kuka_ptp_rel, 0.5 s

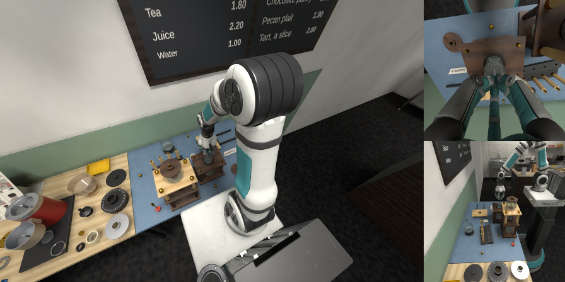R joints 3 11 132 0 37 -32, 439 -20 287, 0 0 -100, 88 48 0, 7, tips 0 -10 147, 10 -3 147, 7 10 146, -7 10 147, -11 -3 146. Torso joints 852. Base. Head -25 52. Camera 10 155 972, 56 -26 -79, -42 -91 0

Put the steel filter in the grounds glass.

PTP_REL {A1 -0.08, A2 1.73, A3 0.21, A4 0.00, A5 -1.93, A6 0.08}
GRIP(0.0)
SET_middle({middle_x -0.4, middle_y 0.4, middle_z 1.4})
SET_ring({ring_x 1.4, ring_y -0.5, ring_z -0.2})
